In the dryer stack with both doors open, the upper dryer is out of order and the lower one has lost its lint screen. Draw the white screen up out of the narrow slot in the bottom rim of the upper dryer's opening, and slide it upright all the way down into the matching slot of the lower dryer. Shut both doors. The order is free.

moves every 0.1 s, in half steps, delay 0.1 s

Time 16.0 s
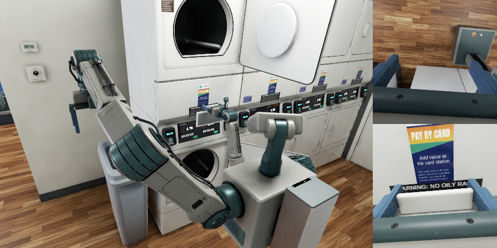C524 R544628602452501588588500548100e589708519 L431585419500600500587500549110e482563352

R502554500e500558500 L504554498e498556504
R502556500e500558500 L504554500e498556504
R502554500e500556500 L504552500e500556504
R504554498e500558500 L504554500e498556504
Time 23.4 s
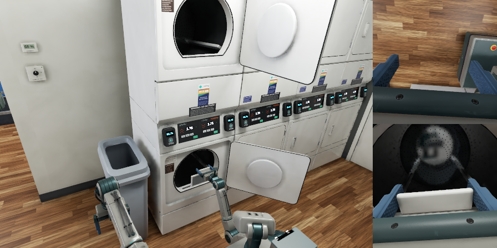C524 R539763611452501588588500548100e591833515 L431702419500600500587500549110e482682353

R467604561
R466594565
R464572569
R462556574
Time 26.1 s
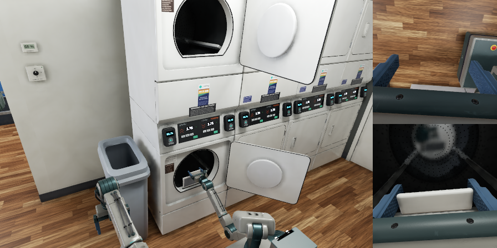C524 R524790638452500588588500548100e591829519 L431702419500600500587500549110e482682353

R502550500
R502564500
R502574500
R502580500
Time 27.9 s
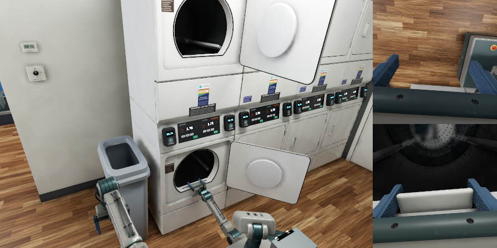C524 R524819638452500588588500548100e595836513 L431702419500600500587500549110e482682353

hold
hold
hold
R504494496 L502496498
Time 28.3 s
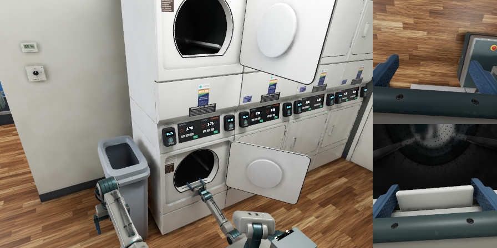C524 R523819638452500588588500548110e595836513 L431702419500600500587500549110e482682353

R512494479
R524494458
R538494432
R551492415498500500500
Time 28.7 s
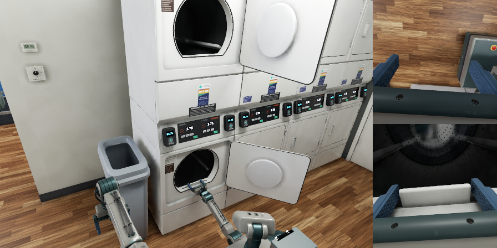C524 R525819635452500588588500548110e596839511 L431702419500600500587500549110e482682353

R567488418494500499500
R582484433490502495460
R603480463481504490460
R620478489473504486460
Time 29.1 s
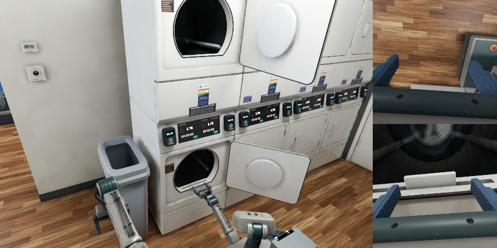C524 R538817622453506588588500547110e605849501 L431702419500600500587500549110e482682353

R636474512466506483500
R643474524462506481460
R647472527460508481460
R647472527458508482460
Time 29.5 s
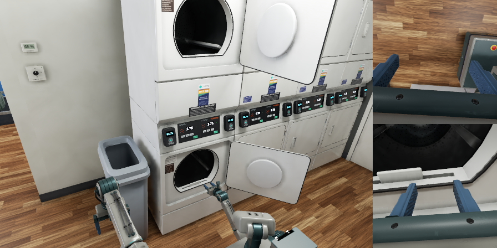C524 R559814625457526586590500545035e620847511 L431702419500600500587500549110e482682353

R649472525458508482465
R647472525458508482500
R641472524460508483500
R630474521464506483500
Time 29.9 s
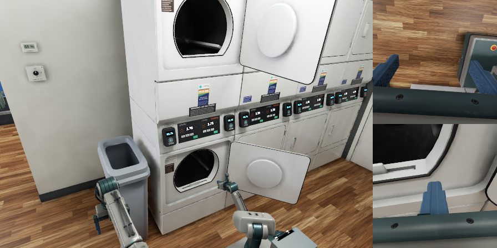C524 R581810630464548580591501541000e636838523 L431702419500600500587500549110e482682353

R610478516471506487500
R585482513477504490500
R553488507
R528492504492502497500
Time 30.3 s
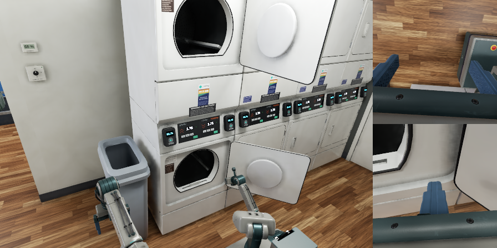C524 R595807632469560574592500538000e645831529 L431702419500600500587500549110e482682353

R510496501
hold
hold
hold
hold
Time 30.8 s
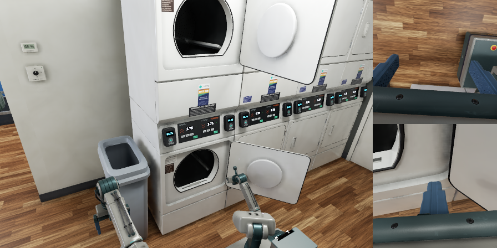C524 R597807633470563572593500538000e646829530 L431702419500600500587500549110e482682353

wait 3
L502496498
R500492500 L502492498
R500484500e498486500 L502484498e500486502
R500472500e498476500 L502474498e498474502
R500462498e500464498 L500462498e498462500
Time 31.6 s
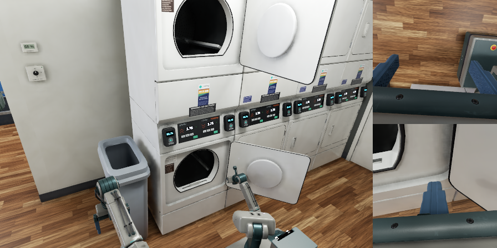C524 R597806633470563572593500538000e646828531 L431701419500600500587500549110e483681353

R500454498e500456498 L500454498e498454500
R500446498e500448500 L500446500e498446502
R500436500e498440502 L502436500e500440504
R500428500e498436504 L502428498e503436508
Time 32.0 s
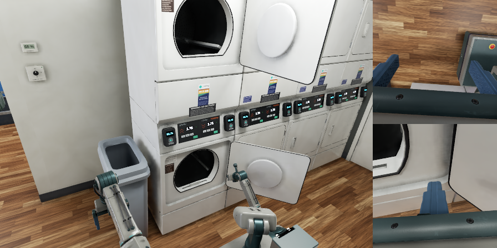C524 R597799633470563572593500538000e646822530 L431694419500600500587500549110e482675353

R500424500e499434506 L502426498e505434510
R502430498e498438504 L502430498e503438506
R502436498e500440502 L502436500e500440504
R502440498e500442500 L502440498e500440502
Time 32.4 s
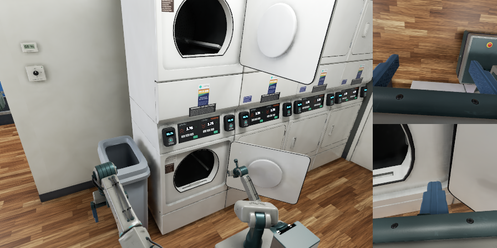C524 R597787633470563572593500538000e646810531 L431682419500600500587500549110e483663354

R500440500e500442500 L502440498e498440502
R500438500e500440500 L502438498e498440502
R500436500e498440500 L502438498e498440502
R500438498e500440500 L502440498e498440502
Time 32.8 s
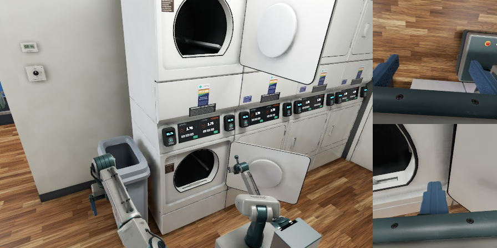C524 R597778633470563572593500538000e646801531 L431673419500600500587500549110e483654354

R502438498e500440500 L500438498e498440502
R502440498e500440500 L500440498e498440502
R502436500e500440500 L500436500e500440504
R500438500e498440500 L502438500e500440504
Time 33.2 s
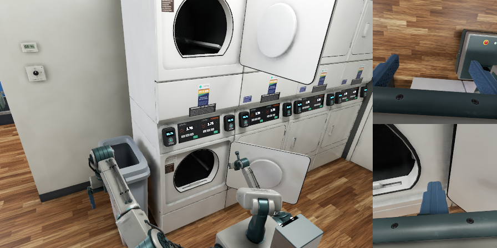C524 R597770633470563572593500538000e646794531 L431665419500600500587500549110e483647354

R500440500e498442500 L502440500e500440502
R500438498e498440500 L502438498e500440502
R500440498e500440500 L502440498e498440500
R502436498e500438500 L502438498e498438502
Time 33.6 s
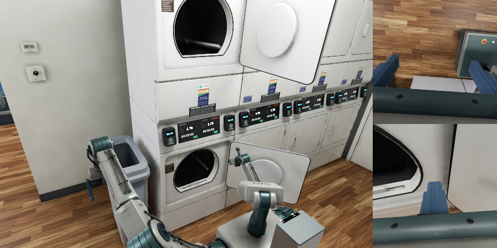C524 R597760633470563572593500538000e646782531 L431655419500600500587500549110e483635354

R502436500e500438500 L502436498e498438502
R502434500e500438502 L502434498e500438504
R500438500e498440500 L502438498e500440502
R500438498e498440500 L502438498e498440502
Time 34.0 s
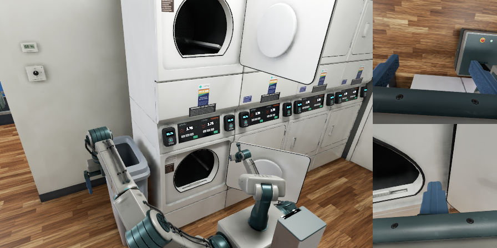C524 R597751633470563572593500538000e646775531 L431646419500600500587500549110e483628354

R500438498e500440500 L502440498e498440502
R502436498e500438500 L500436498e500438504
R502436498e500440500 L502438498e498440502
R502436500e500440502 L502436498e500440504
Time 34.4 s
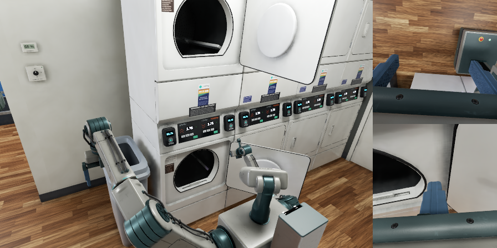C524 R597742633470563572593500538000e646766531 L431637419500600500587500549110e483619354

R500440500e498442500 L502440498e498442502
R500438500e498442500 L502440498e500440504
R500438498e498442500 L502440498e498440504
R502440498e500442500 L502442498e498442502
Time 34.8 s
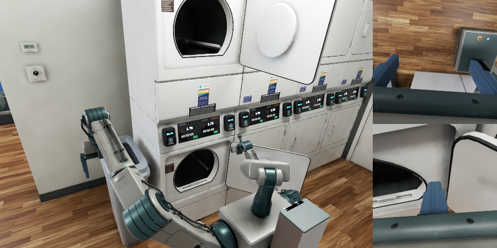C524 R597733633470563572593500538000e646756531 L431628419500600500587500549110e483610354

R502440498e500442500 L502440498e498442502
R502444498e500444498 L502444498e498442500
R500448500e500446496 L502448500e496444498
R500456500e502452496 L502456498e496452496
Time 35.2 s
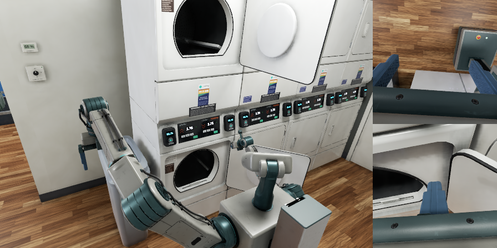C524 R597724633470563572593500538000e646748531 L431619419500600500587500549110e483601354

R500466498e500464496 L502466498e496462498
R502476498e500476498 L500476498e498476500
hold
hold
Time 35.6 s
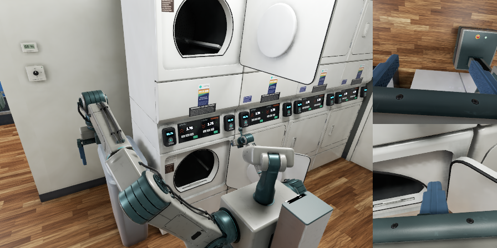C524 R597719633470563572593500538000e646741530 L431614419500600500587500549110e482594353

hold
hold
hold
R524494502494500501500
R549492508488502499500
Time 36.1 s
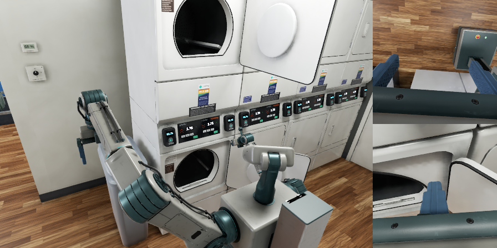C524 R597719633470563572593500538000e646740530 L431614419500600500587500549110e482594353

R586488515480504496500
R612486518471506494500
R632486520467508495500
R642486520465508495500
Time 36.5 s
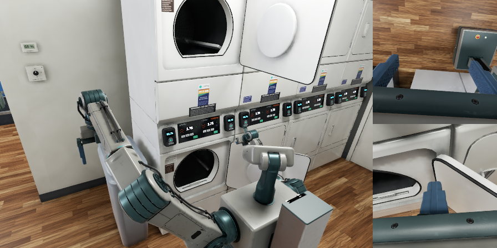C524 R609718636473571565593502536000e652735533 L431614419500600500587500549110e482594353

R648488519465508495500
R650490519465508493500 L502498498
R652494517465510493500
R652498515467510493500
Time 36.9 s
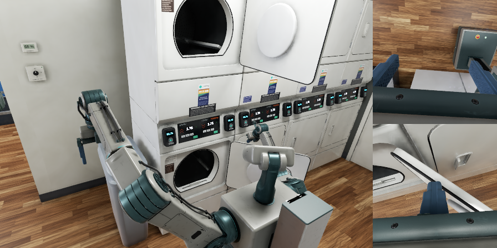C524 R635717640479584550595506530000e663721539 L431614419500600500587500549110e482594353

R652504511469510493500
R651508509471508492500
R649516505473508492500
R643526503475508492500
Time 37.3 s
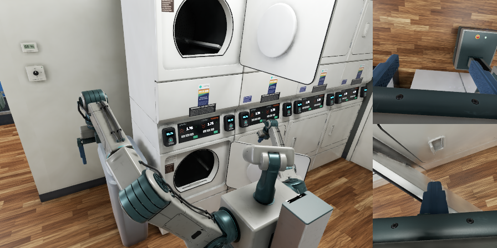C524 R655718642484591538596507526000e667712541 L431614419500600500587500549110e482594353

R624538499479506494500
R598548495483504493500
R563552484
R532552473
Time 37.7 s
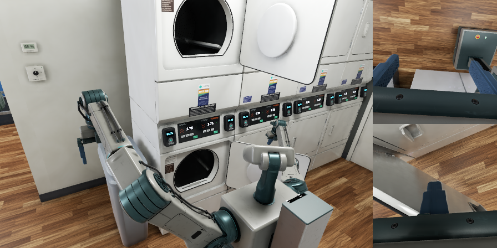C524 R674724643488595528597506522000e670704543 L431614419500600500587500549110e482594353

R507540465498502498500
R492526459
R484512455502500500500
R480504450
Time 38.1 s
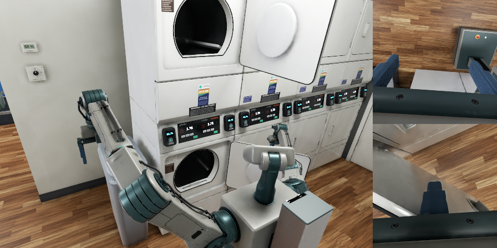C524 R676731637489596527598505521000e676711538 L431614419500600500587500549110e482594353

R475500444504498502500
R470498436506496503500
R459498421508494505500
R448496410510494505500
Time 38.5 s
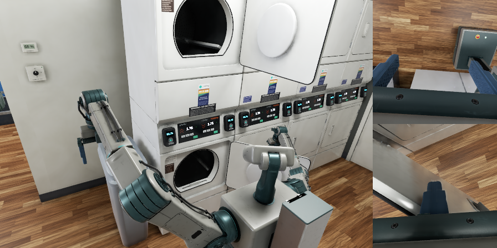C524 R673731630488595529597505522000e683715532 L431614420500600500587500549110e482594353

R435496399513492507500
R422496394513492507500
R412498393513490509500
R403498396513490509500
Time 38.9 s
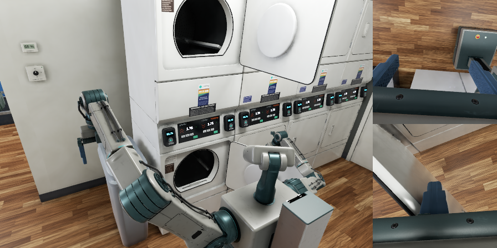C524 R664731615485592536597506526000e700715519 L431614419500600500587500549110e482594353

R397498403513490509500
R392498409513490509500
R386498418515490509500
R381498426515490509500
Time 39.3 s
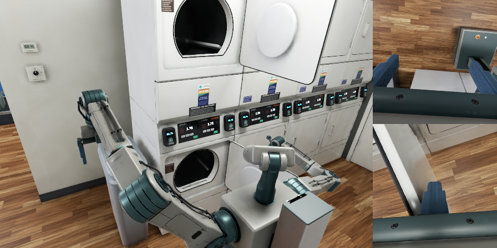C524 R648731600480589541595507531000e713705509 L431614419500600500587500549110e482594353

R378496434515490509500
R374496443515490509500
R371496453515490509500
R368496461515490509500
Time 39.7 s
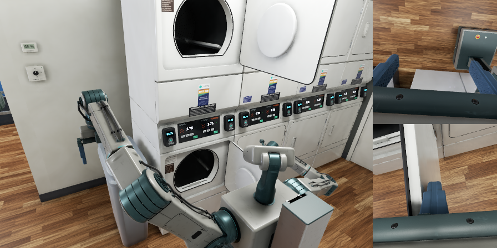C524 R630731590474584547593509536000e711712508 L431614419500600500587500549110e482594353

R365496470515490509500
R364496478515492509500
R360496486515490511500
R359496494515490511500
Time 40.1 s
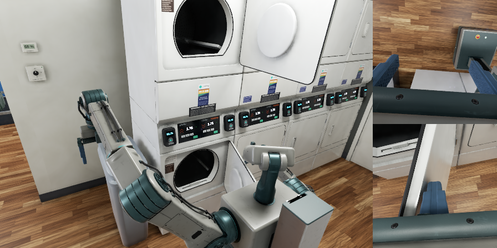C524 R607731585467578553590510542000e683742512 L431614419500600500587500549110e482594353

R360496504517490511500
R361496512517490511500
R363498522517490511500
R364498530515490511500
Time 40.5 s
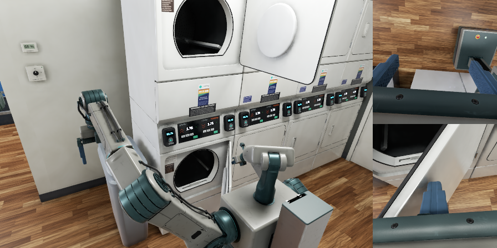C524 R585731586460571557587511547000e651758511 L431614419500600500587500549110e482594353

R369498540515490511500
R372498547515490511500
R375498557515490511500
R381498565515490511500
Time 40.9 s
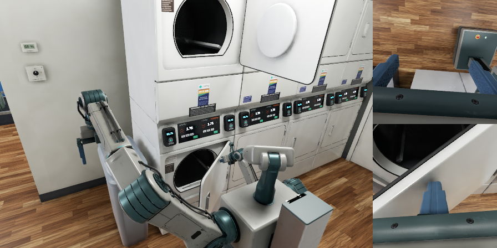C524 R565731593453564560584512553000e626761508 L431614419500600500587500549110e482594353

R388498570515492511500
R398498573515492509500
R414498572513492509500
R428498567511494507500
